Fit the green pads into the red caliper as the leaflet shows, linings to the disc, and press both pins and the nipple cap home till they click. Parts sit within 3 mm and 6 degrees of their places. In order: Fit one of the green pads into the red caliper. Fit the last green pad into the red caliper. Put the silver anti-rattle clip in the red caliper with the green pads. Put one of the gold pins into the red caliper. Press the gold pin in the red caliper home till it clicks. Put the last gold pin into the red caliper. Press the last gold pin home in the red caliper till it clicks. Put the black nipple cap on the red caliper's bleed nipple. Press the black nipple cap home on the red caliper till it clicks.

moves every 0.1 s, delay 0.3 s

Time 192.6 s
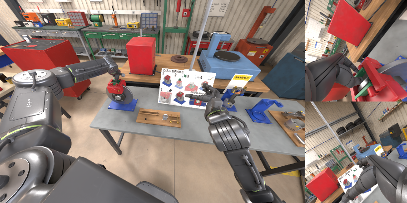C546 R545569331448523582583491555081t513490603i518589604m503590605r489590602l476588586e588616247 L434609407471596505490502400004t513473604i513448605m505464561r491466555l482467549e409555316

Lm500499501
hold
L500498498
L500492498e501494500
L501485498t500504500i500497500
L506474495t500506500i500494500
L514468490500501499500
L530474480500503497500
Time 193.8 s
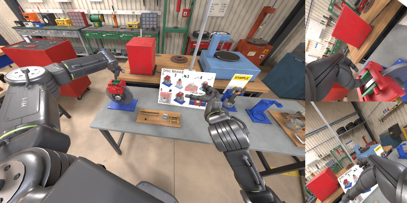C546 R545570331448523582583491555081t513490603i518589604m503590605r489590602l476588586e588616247 L440600403473596506489503401013t513479604i513442605m505463562r491466555l482467550e407552314

L559505461499504495500
L560509462499504496500
L560514464500504497500
L559522467500504498500
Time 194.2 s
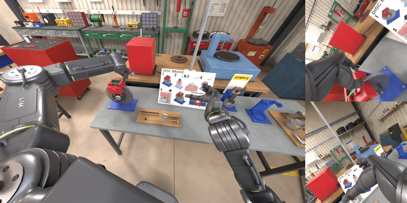C546 R545569331448523582583491555081t513490603i518589604m503590605r489590602l476588586e588616247 L460600391479598508483505402014t513479604i513442605m505463562r491466555l482467550e408551315

L557528470501504500500e534507520
L555537474501504503500e542510522
L552542479502503505500e547513522
L549548483502503506500e553517520
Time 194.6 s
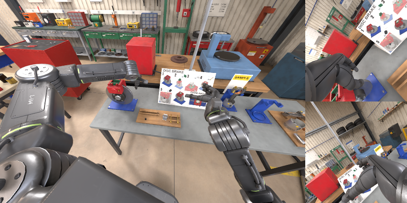C546 R545569331448523582583491555081t513490603i518589604m503590605r489590602l476588586e588616247 L480606380482598509479505402014t513479604i513442605m505463562r491466555l482467550e416553321

L546552486502502507500e559515518
Re501499499 L544553488502502508500e562518514
L543554489502502508500e564523509
L543554489503502508500
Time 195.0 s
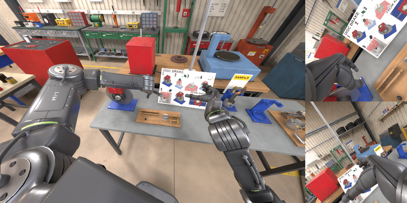C546 R544569331448523582583491555081t513490603i518589604m503590605r489590602l476588586e587616247 L497620374477597511475505403014t513479604i513442605m505463562r491466555l482467550e433557328

L542554488503502508500
L540551489503502508500
L536546490502501507500
L528535493502501505500
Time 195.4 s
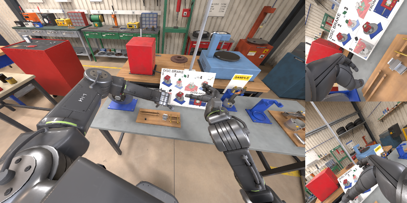C546 R544569331448523582583491555081t513490603i518589604m503590605r489590602l476588586e587616247 L512640371467594514473505404014t513480604i513442605m505463562r491466555l482467550e455566330

L518524495502501503500
L509512497
L503505498
L500501499500500500500
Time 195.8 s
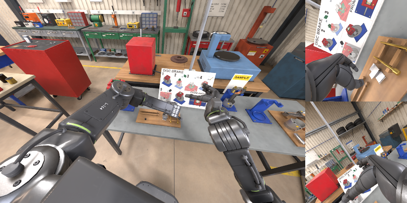C546 R544569331448523582583491555081t513490603i518589604m503590605r489590602l476588586e587616247 L523654368460590516471504404014t513480604i513442605m505463562r491466555l482467550e470577326

hold
hold
hold
hold
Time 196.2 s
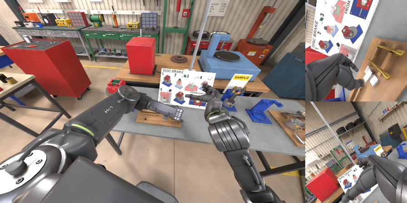C546 R544569331448523582583491555081t513490603i518589604m503590605r489590602l476588586e587616247 L525657368459590517471505404014t513480604i513442605m505463562r491466555l482467550e472578326

hold
L498499500
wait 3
L499505500
L499511500e508506497
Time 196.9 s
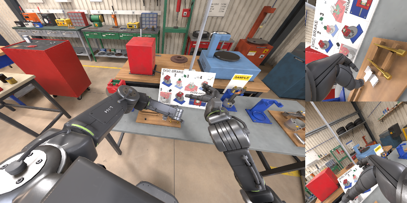C546 R544569331448523582583491555081t513490603i518589604m503590605r489590602l476588586e587616247 L524657368459590517471505404014t513480604i513442605m505463562r491466555l482467550e471578326

L499518499
L500521499
L500520499
L500516499
